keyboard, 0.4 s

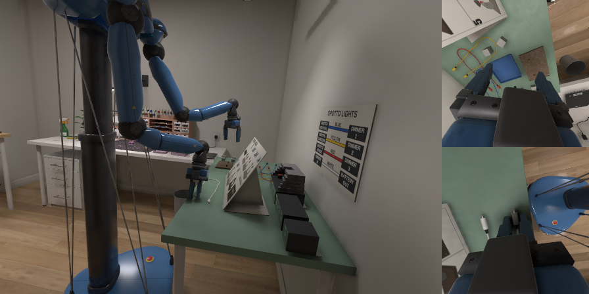R -89 405 843, -5 93 -35, -99 0 16, 22. L 86 198 1287, 6 100 0, -73 4 68, 94. Base. Camera 422, 2 20 98, 100 -8 0

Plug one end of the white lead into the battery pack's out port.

R> x22
